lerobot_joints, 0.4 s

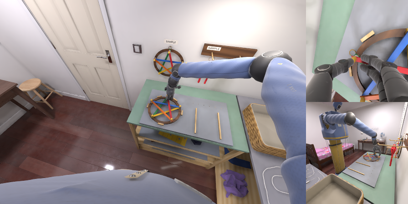R joints 85 12 -115 82 -51 -15 -42, 863 75 83, 30 11 -95, -88 -34 -32, 17, tips 0 -20 175, 15 20 178, -15 19 178. Torso joints 876. Base. Camera 125 16 886, 60 17 -78, 27 -96 0
{"j1.pos": 85.1, "j2.pos": 12.1, "j3.pos": -115.2, "j4.pos": 82.2, "j5.pos": -51.3, "j6.pos": -15.4, "j7.pos": -42.2, "grip.pos": 11, "thumb_x.pos": 0.0, "thumb_y.pos": -20.2, "thumb_z.pos": 174.9, "index_x.pos": 15.2, "index_y.pos": 19.6, "index_z.pos": 177.9, "middle_x.pos": -15.2, "middle_y.pos": 19.3, "middle_z.pos": 178.1, "t1.pos": 875.8, "forward.pos": 0.0, "left.pos": 0.0, "turn_left.pos": 0.0}

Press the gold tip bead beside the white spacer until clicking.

{"j1.pos": 84.8, "j2.pos": 11.3, "j3.pos": -115.3, "j4.pos": 80.4, "j5.pos": -52.9, "j6.pos": -13.0, "j7.pos": -42.6, "grip.pos": 33, "thumb_x.pos": 0.0, "thumb_y.pos": -44.3, "thumb_z.pos": 179.0, "index_x.pos": 15.2, "index_y.pos": 37.6, "index_z.pos": 177.9, "middle_x.pos": -15.2, "middle_y.pos": 37.7, "middle_z.pos": 178.1, "t1.pos": 874.2, "forward.pos": 0.1, "left.pos": 0.1, "turn_left.pos": 0.0}
